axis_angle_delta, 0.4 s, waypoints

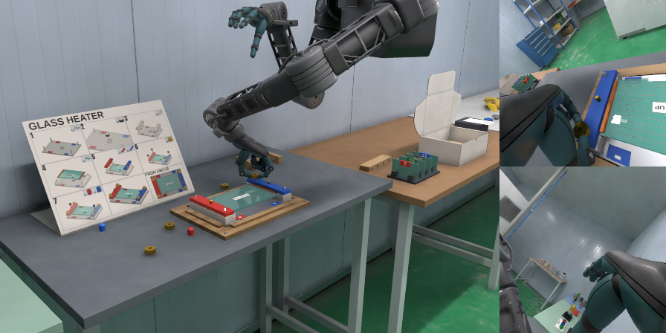R 420 41 449, 46 54 -70, 44 54 71, 96, tips 15 -12 123, 21 106 124, 4 106 125, -13 107 122. L 402 64 46, 0 0 -100, 97 -26 0, 9, tips 18 -30 106, 18 -63 108, 7 -45 63, -10 -43 56. Base. Camera 746 1420 546, -22 -92 -31, -97 24 0

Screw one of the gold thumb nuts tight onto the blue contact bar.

right position: 0.0 0.0 0.0
left position: -0.1 0.1 0.1; rotation: 0.01 0.00 -1.00 19.5; gripper: 0.0; thumb: 0.1 -1.2 -0.6; index: 0.2 1.2 -0.6; middle: 0.0 0.0 0.1; ring: 0.0 0.0 0.0
base: 0.0 0.0 0.0
